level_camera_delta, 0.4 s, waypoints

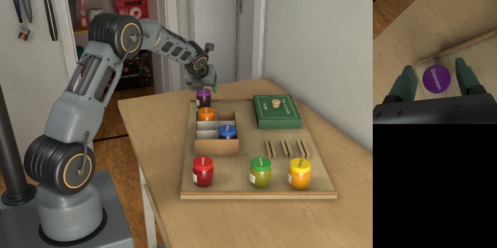R 38 525 1288, 18 77 61, 96 0 -28, 66. Camera 613, -2 46 89, 100 4 0

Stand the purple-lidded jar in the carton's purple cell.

R500504500500500500494
